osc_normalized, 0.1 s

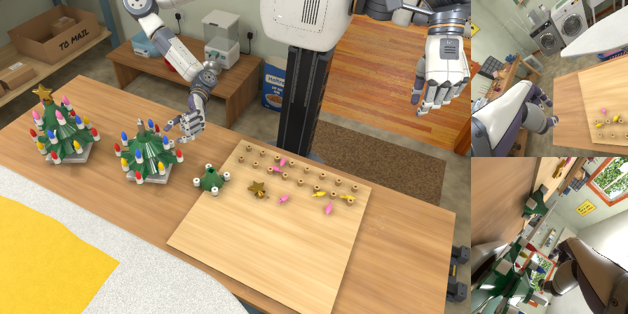R 568 -189 138, 93 -35 -5, 35 94 -1, 30, tips 15 16 124, 15 78 125, 7 43 74, -10 41 65, -21 40 58. L 459 379 384, 0 0 -100, -92 -39 0, 11, tips 15 -29 124, 15 -66 125, 6 -44 74, -10 -40 66, -21 -39 60. Base. Camera 1127 301 843, -59 -31 -74, -46 89 0

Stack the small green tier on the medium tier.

[-0.003, 0.040, -0.001, 0.054, 0.099, -0.010, 0.36, 0.000, 0.000, 0.000, 0.000, 0.000, 0.000, 0.000, 0.000, 0.000, 0.000, 0.000, 0.000, 0.000, 0.000, 0.000, 0.000, 0.000, 0.000, 0.000, 0.000, 0.000, 0.76, 0.000, 0.000, 0.000, 0.000, 0.000, 0.000, 0.000, 0.000, 0.000, 0.000, 0.000, 0.000, 0.000, 0.000, 0.000, 0.000, 0.000, 0.000]
